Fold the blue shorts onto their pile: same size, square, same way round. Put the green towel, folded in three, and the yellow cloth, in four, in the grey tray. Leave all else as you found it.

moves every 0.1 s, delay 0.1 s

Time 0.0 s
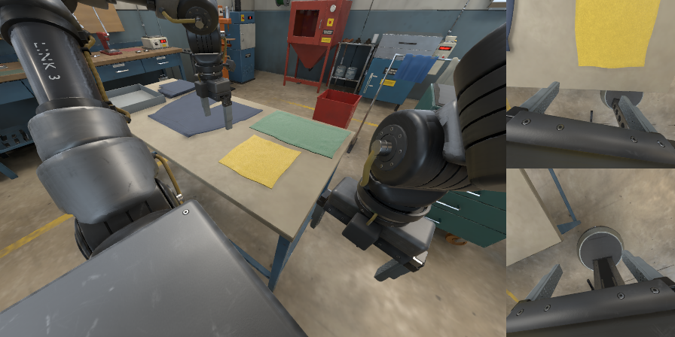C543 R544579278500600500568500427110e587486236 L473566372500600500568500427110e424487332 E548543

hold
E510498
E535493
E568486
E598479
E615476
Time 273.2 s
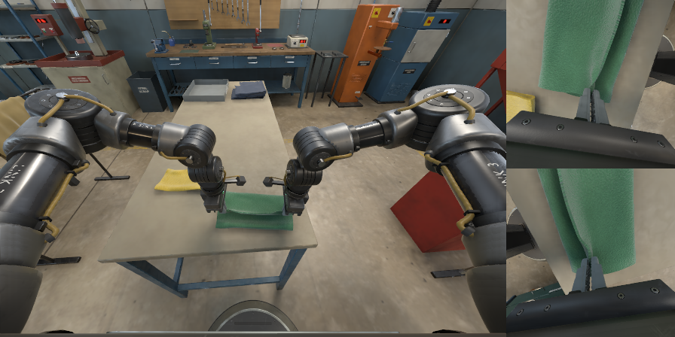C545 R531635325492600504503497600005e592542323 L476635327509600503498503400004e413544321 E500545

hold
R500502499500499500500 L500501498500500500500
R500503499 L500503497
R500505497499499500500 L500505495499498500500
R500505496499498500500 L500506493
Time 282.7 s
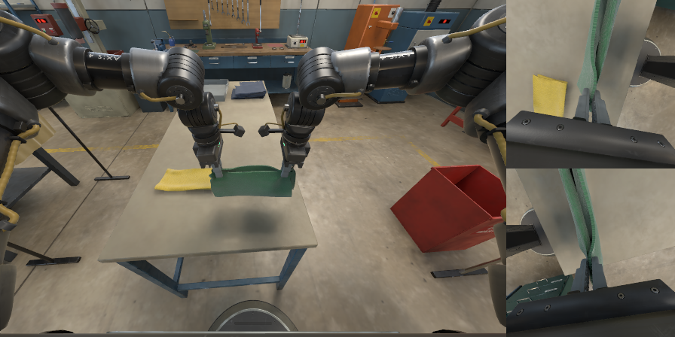C545 R526597339491600500499500600007e588513315 L476597338509600500501500400007e415513313 E500545

R501487501 L500488500
L500495501
hold
hold
R500500499 L500500499500499500500
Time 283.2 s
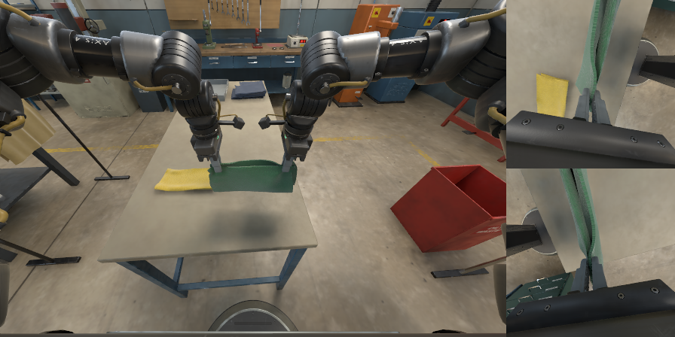C545 R527594339491600500499500600007e588511314 L476594338509600500501500400007e415511312 E500545

hold
hold
hold
hold
hold
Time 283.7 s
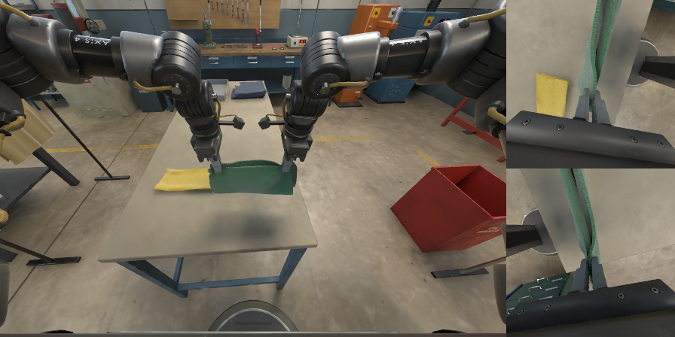C545 R526594339491600500499500600007e588511314 L476594338509600500502500400007e415511312 E500545

hold
hold
hold
hold
hold
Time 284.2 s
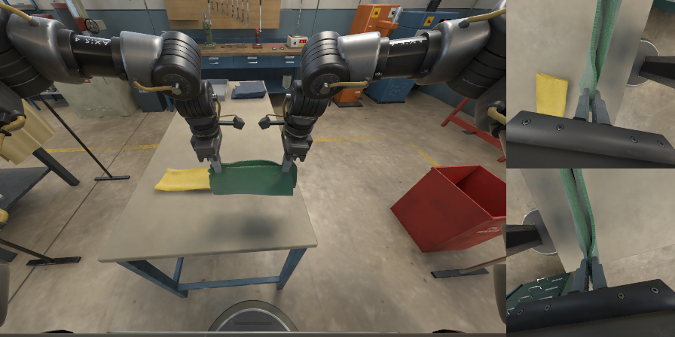C545 R526594339491600500499500600007e588511314 L476594338509600500502500400007e415511312 E500545

hold
hold
hold
hold
hold
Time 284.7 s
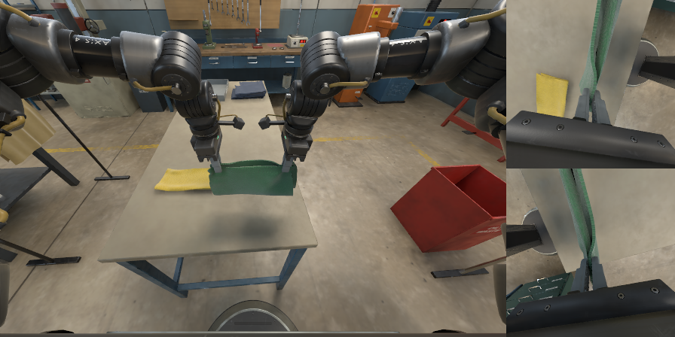C545 R526594339491600500499500600007e588511314 L476594338509600500502500400007e415511312 E500545

hold
hold
hold
hold
hold
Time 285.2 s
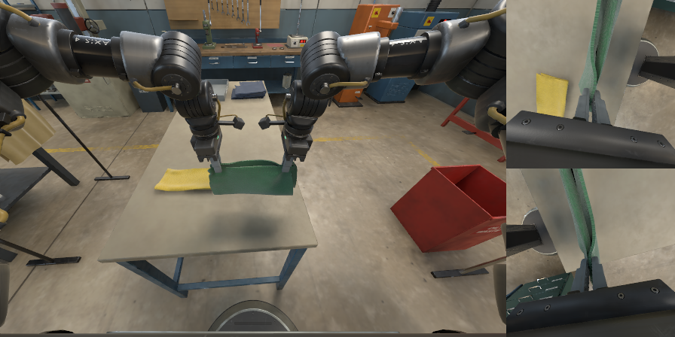C545 R526594339491600500499500600007e588511314 L476594338509600500502500400007e415511312 E500545

hold
hold
hold
hold
hold
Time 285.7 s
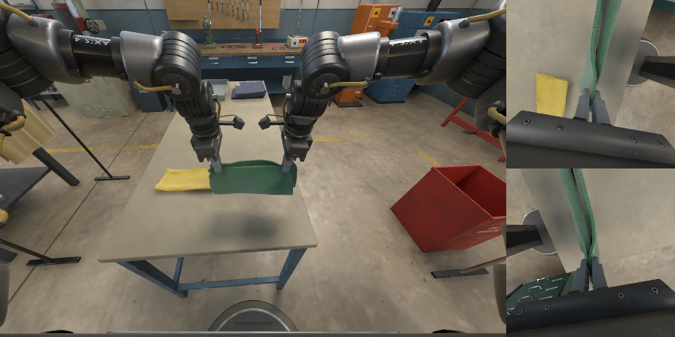C545 R526594339491600500499500600007e588511314 L476594338509600500502500400007e415511312 E500545

hold
hold
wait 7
B500500503
B500500509
B500500516
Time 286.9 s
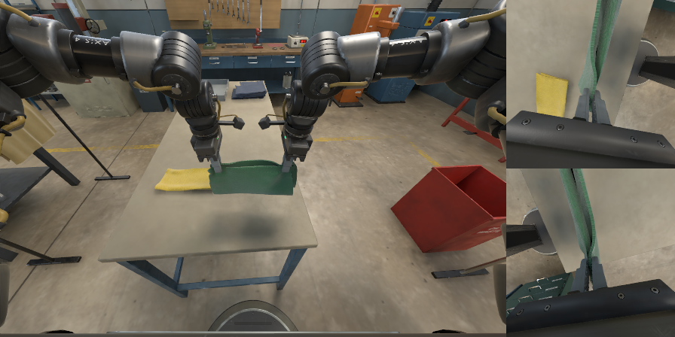C545 R526594339491600500499500600007e588511314 L476594338509600500502500400007e415511312 E500545

B500500523
L498500500 B500500530
R499500500 B500500537
R499500500 B500500543
R499500500500499499500 B500500548
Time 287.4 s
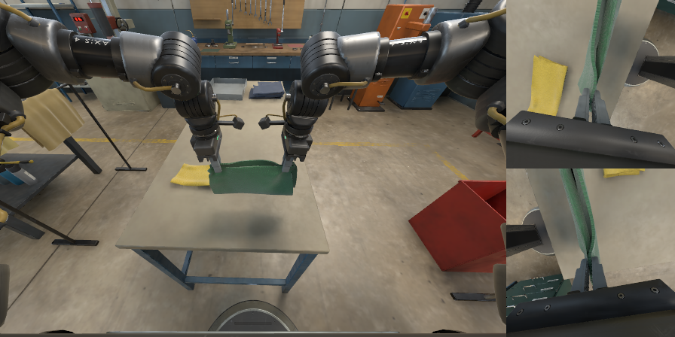C545 R526594339491600500499500600007e588511314 L475594338509600500502500400007e415511312 E500545

B500500553
L499499499 B500500559
R499499499 B500500565
B500500570
L499500499 B500500573
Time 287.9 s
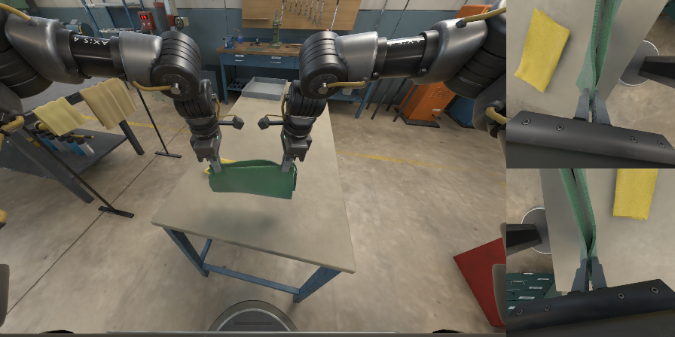C545 R526594339492600500498500600007e587511314 L475594338509600500502500400007e414511312 E500545

B500500576
L499500500 B500500580
B500500582
R499500500 L499500499500499500500 B500500583
L500499499 B500500587
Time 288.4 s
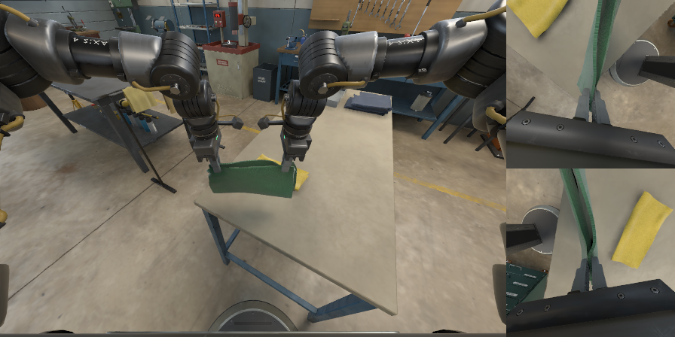C545 R526594339492600500498500600007e587511314 L475594338509600500502500400007e414511311 E500545

B500500588
B500500586
B500500586
B500500585
B500500585
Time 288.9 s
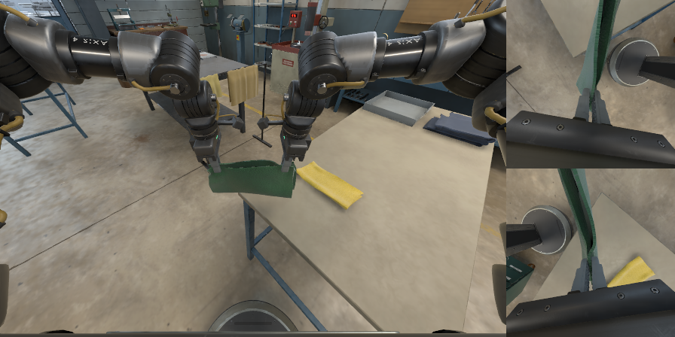C545 R526594339492600500498500600007e590511311 L475594338509600500502500400007e418511314 E500545

B500500582
B500500579
B500500576
B500500573
B500500568
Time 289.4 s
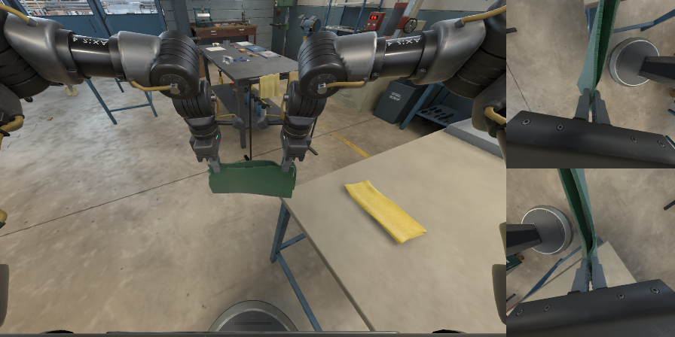C545 R526594339492600500498500600007e587511314 L475594338509600500502500400007e414511311 E500545

B500500563
R501500499 L501500500 B500500559
B500500555
B500500548
B500500542
